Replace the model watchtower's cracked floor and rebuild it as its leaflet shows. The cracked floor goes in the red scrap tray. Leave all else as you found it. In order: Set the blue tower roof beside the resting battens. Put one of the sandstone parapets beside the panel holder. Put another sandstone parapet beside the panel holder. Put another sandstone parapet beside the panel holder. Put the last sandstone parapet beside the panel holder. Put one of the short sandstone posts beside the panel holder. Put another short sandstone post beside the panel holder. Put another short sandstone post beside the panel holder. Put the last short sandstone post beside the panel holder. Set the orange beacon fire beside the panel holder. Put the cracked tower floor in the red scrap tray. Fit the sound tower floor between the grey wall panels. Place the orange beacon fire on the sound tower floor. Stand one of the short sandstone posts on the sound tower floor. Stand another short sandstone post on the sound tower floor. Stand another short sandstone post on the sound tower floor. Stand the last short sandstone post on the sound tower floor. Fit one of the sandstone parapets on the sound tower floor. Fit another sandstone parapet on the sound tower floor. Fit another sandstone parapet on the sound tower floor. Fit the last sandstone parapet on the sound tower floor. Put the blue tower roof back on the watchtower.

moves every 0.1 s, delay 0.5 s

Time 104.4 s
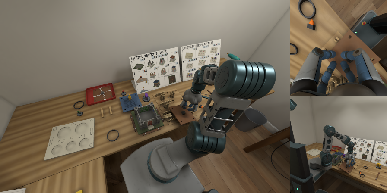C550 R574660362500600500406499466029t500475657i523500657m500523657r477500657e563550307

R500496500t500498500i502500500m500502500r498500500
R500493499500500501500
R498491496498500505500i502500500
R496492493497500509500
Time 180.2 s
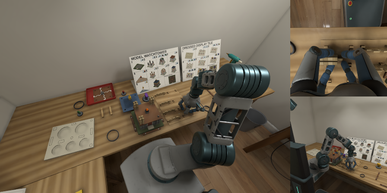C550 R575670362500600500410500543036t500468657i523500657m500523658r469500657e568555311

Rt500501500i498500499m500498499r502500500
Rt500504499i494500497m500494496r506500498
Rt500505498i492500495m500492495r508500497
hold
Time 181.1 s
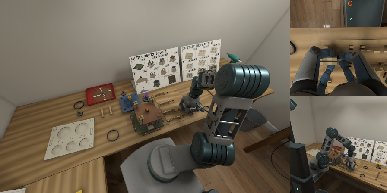C550 R575670362500600500410500543026t500470657i516500657m500515657r471500657e568555311

R500479500
R500480501
R500483501
R500490500
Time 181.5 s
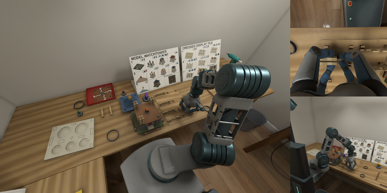C550 R575668362500600500410500543026t500470656i515500657m500515657r471500656e568555310

hold
hold
hold
R499495500500504500500
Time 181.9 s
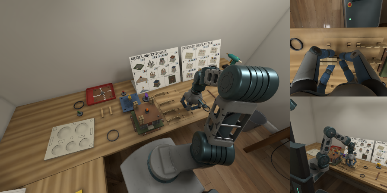C550 R575660363500600500410500543026t500470656i515500657m500515657r471500656e567552306

R499490501500509500500
R500484501500513500500
R500480501500517500500t500504499r507500498
R500478500500519500500m501492496
R499478501500519500500m501492496
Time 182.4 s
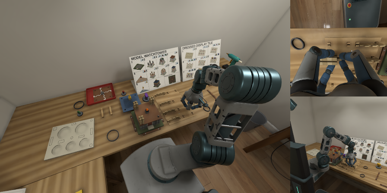C550 R575659362500600500410500543026t500470656i515500657m500515657r471500656e567552304

R499479501500519500500m501492496
R500480500500518501500
R501485500502515505500
R501492500504512509500
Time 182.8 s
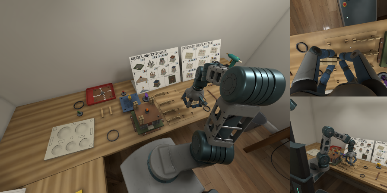C550 R575652363500600500419500559026t500470656i515500657m500515657r471500656e566550301

R502499499506508513500
R501503499508506515500
R502504499509506517500e517505492
R502504499509506517500
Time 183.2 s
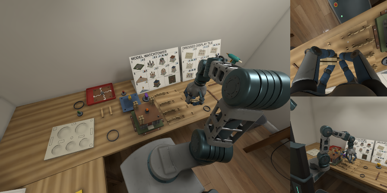C550 R575643363500600501439499579026t500471657i515500657m500515657r471500657e565549297

R502505498509505517500
R501505499510505517500
R501505499510505517500
R501505498510505517500
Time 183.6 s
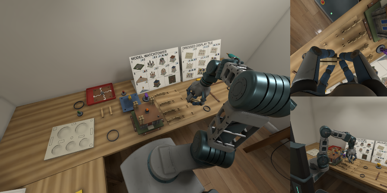C550 R575642363484598510452484586026t500471657i515500657m500515657r471500657e568549294

R501505499509506517500
R501505499509506517500i492501496m501492496r507501497
R501505499510506517500i492501496m501492496r507501497
R501506498510506517500i492501496m501492496r507501497
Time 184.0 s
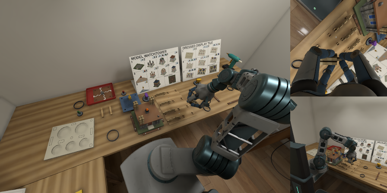C550 R575643363463590524465463586026t500471657i515500657m500515657r471500657e576551292

R501506498509505517500i492501497m501492497r507501498
R501506499509505516500i492501497m501492497r506501498
R501505500509506516500i492501496m501492496r506501497
R501505499509506516500i492501496m501492496r507501498
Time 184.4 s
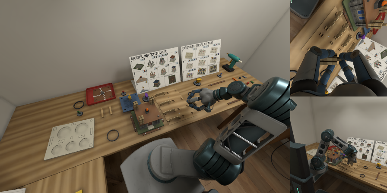C550 R575645363446575539484446582026t500471657i515500657m500515657r471500657e585555292

R501506499509506517500i492501496m501492496r507501498
R500506499509506516500i492501496m501492496r507501498
R500508499508505515500i492501496m502492496r507501498
R500511499507504513500i493501496m502492496r507501497
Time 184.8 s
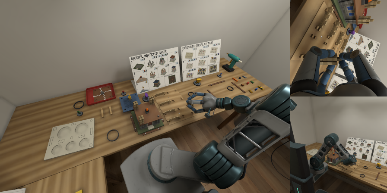C550 R575647363434554552505433575026t500471657i515500657m500515657r471500657e597563294

R499517500505503508500i493501496m502492496r507501497
R499521500502502503500i492501496m502492496r507501497
R499519499i492501496m502492496r506501498
R500515500i492501496m502492496r506501498
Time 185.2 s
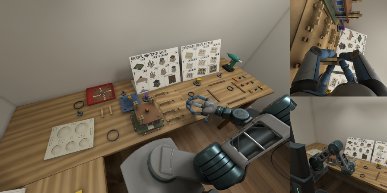C550 R575648363429530564528428564026t500470657i515500657m500515657r471500657e610575295

R500510500i492501496m502492496r506501498
R500505500i492501496m502492496r506501498
R500502500500500500500i492501496m502492496r506501498
Ri492501496m502493496r506501497
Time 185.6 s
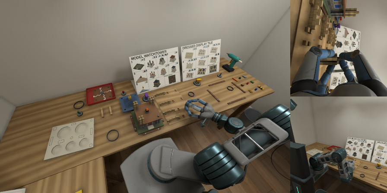C550 R575655363429516569539428557025t500470657i516500657m500515657r471500656e618589296

R500500500i492501496m502493496r506501497
Ri492501496m502492496r506501498
Rt500503499i493501497m502493497r505501499
Ri493501497m502493497r505501499
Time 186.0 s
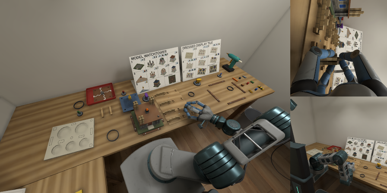C550 R575659363429516569540428557025t500471657i515500657m500515657r471500657e619593297

Rt500502499i495501498m501495498r504501499
Rt500501500i498500499m500498499r501500499
Rt500499500i501500500m500501500r499500500
Rt500497500i503500500m500503500r497500500
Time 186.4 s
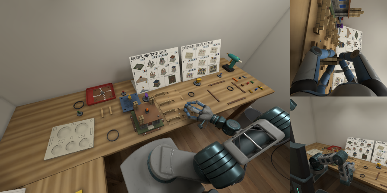C550 R575659363429516569540428557026t500471657i515500657m500515657r471500656e620593297

Rt500495500i505500500m500505500r495500500
Rt500489500i521500500m500521499r489500500
Rt500493500i518500500m500519500r491500500
Rt500499500i513500500m500513500r498500500
hold
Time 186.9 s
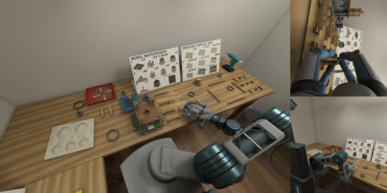C550 R575659363429516569540428557027t500470657i516500657m500516657r470500657e620593297

R500499500
Rt500501501r502500501
hold
hold
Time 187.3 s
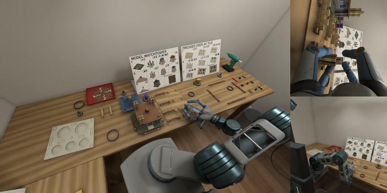C550 R575659363429516569540428557052t500460657i532500657m500532657r461500657e620593297

hold
hold
hold
hold
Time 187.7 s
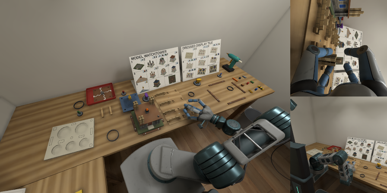C550 R575659363429516569540428557054t500463657i536500657m500536657r463500657e619593297

hold
R503497497
R506495494
R510492489
R513490488
R513487487
R512484489
R507477493
R503473497500499499500e495474499
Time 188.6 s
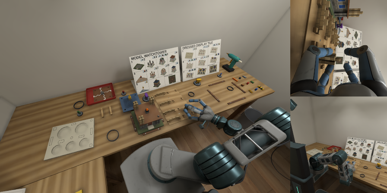C550 R576658362429516569540428557054t500463658i536500657m500536657r464500658e620592295

R500476500498498496500e489470501
R498483503497496493500e484472503
R497490503496494488500
R497497505494493485500
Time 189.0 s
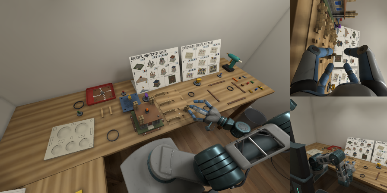C550 R581653357430516569540428557054t500463658i536500657m500536657r464500658e620588289

R496500505493492484500
R496500504493492484500
R496500504494492484500
R496500505494492484500t500506500i495500500m500495500r506500500
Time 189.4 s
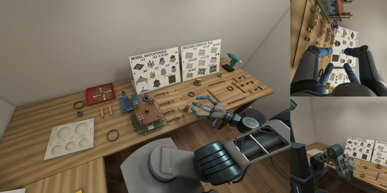C550 R582643356429522567534428560054t500463658i536500657m500536657r464500658e615577288

R497500504493492484500
R496500504493492483500t500506500m500495500r506500500
R496500505493492483500t500501500m500498500r501500500
R496500505493493483500t500504499i495500499m500495499r506500498
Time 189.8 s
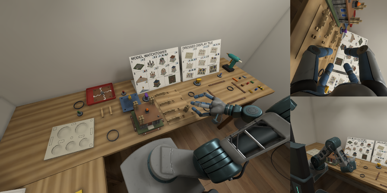C550 R581643357429544556510429569054t500463658i536500657m500536657r464500658e605566291

R496500504494493484500t500502500i497500500m500498500r502500500
R495500504494492484500t500504499i496500499m500496499r505500499
R495500504493492483500t500499500i501500500m500501500r499500500
R495500505493493483500t500499500i500500501m500500501r499500500
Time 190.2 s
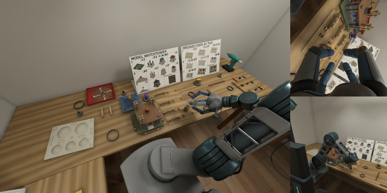C550 R579644359436564543486436575044t500469658i532500657m500532657r469500658e593558294

R495500504493493483500
R495501504493492483500
R495501505493492484500
R495501505493492484500
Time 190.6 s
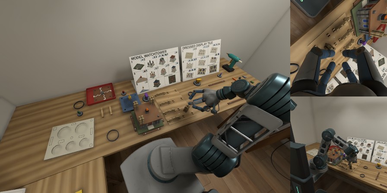C550 R578644360450581529463449578037t500472657i528500657m500528657r473500657e582553295

R495501504493492483500
R494502504494493483500
R495505503495494486500
R497509502496495489500
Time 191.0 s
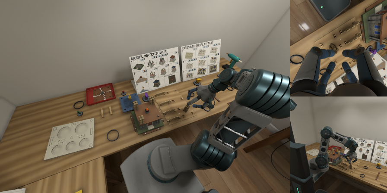C550 R577645362469594516444468577038t500471657i528500658m500528658r472500657e573550295

R499511501497497493500
R499511501
R499507500
hold
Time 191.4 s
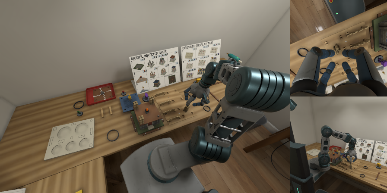C550 R575646363490599505431490572038t500471657i528500658m500528658r472500657e566549298

R500500500
hold
hold
R501507499
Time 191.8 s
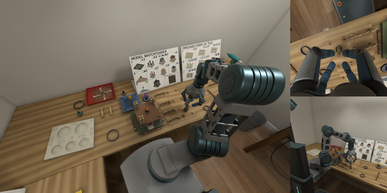C550 R575650364500600500427500569038t500471657i528500658m500528658r472500657e564549302

R501515499500500501500t500505500i494500499m500494499r504500500
R501522499
R500524499t500505500i494500500m500494500r504500500
R499520499t500505500i496500500m500496500r504500500
R499514500t500505500i496500500m500496500r504500500
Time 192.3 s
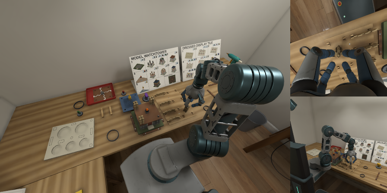C550 R575650364500600500427500569038t500471657i528500658m500528658r472500657e564549302

R500507500t500505500i495500500m500495500r504500500
Rt500499500i500500501m500501500r504500500
Rt500503499i496500498m500495498r504500499
Rt500508496i488500494m500488494r510500495
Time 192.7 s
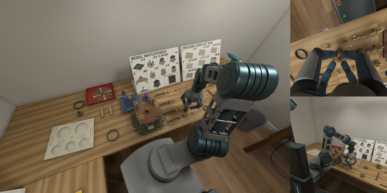C550 R575659363500600500427500569028t500476657i523500657m500523657r476500657e565550307

Rt500513494i482500490m500482491r516500491
Ri482500490m500482490r516500491
R500499500m500482491
R499492500500499500500i483500491
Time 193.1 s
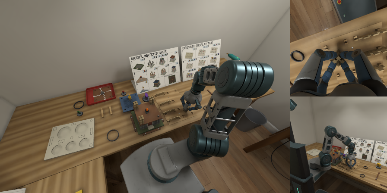C550 R575662363500600500427500569024t500479658i521500658m500521658r479500658e565551309

R497485499500497500500m500483491
R489480495500492500500
R480479491500487500500
R474480488500483500500
R470481486500481500500
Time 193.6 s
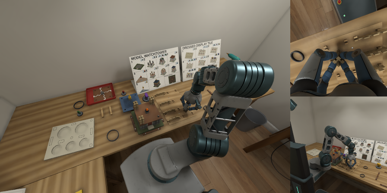C550 R575662363500600500427500569020t500481657i519500657m500520657r480500656e565551309

R468482486499481500500
R468482486499481500500
R468483486499481500500
R467484485500481500500
